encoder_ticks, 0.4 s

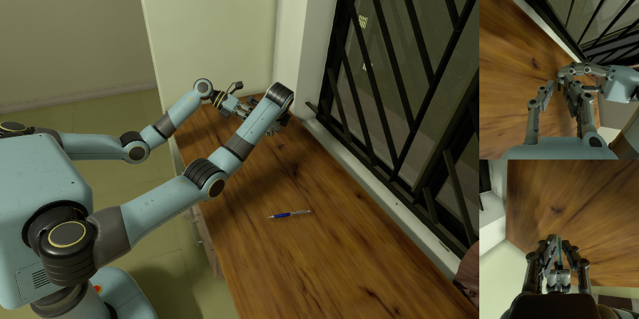R joints 95 -3 41 20 -98 80, 797 -125 97, 33 37 -87, -87 -25 -43, 10. L joints 78 -15 59 -141 76 18, 778 -75 114, 44 -79 -43, -23 -56 80, 18. Torso joints 153. Camera 109 -725 741, 50 57 -65, 74 -67 -1
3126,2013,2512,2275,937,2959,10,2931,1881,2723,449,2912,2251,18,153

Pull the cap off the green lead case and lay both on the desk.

3126,2013,2512,2275,937,2959,0,2931,1881,2723,449,2912,2251,0,153
